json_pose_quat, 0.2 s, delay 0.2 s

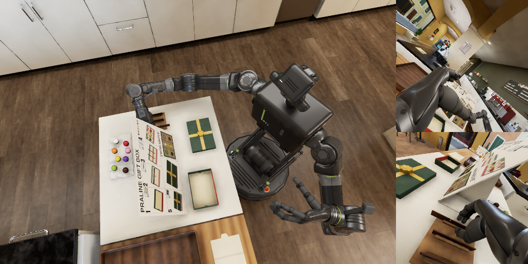R 516 -430 881, -11 17 -98, 46 88 10, 17, tips 15 31 124, 24 63 125, 6 63 125, -10 40 66, -21 39 60. L 358 225 1232, 9 -99 5, -96 -10 -25, 96, tips 15 12 123, 21 -106 124, 4 -106 125, -13 -107 122, -28 -104 102. Base. Camera 633 171 1940, -24 -36 -90, -78 62 -4
{"right": {"position": [0.516, -0.430, 0.881], "rotation": [0.075, -0.233, -0.967, -0.070], "gripper": 0.017, "thumb": [0.015, 0.031, 0.124], "index": [0.024, 0.063, 0.125], "middle": [0.006, 0.063, 0.125], "ring": [-0.010, 0.040, 0.066], "little": [-0.021, 0.039, 0.060]}, "left": {"position": [0.358, 0.225, 1.232], "rotation": [0.420, 0.445, -0.525, 0.593], "gripper": 0.096, "thumb": [0.015, 0.012, 0.123], "index": [0.021, -0.106, 0.124], "middle": [0.004, -0.106, 0.125], "ring": [-0.013, -0.107, 0.122], "little": [-0.028, -0.104, 0.102]}, "base": [0.000, 0.000, 0.000]}

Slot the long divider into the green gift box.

{"right": {"gripper": 0.005, "thumb": [0.015, 0.037, 0.124], "index": [0.024, 0.056, 0.125], "middle": [0.006, 0.053, 0.125], "ring": [-0.010, 0.040, 0.067], "little": [-0.020, 0.039, 0.060]}}
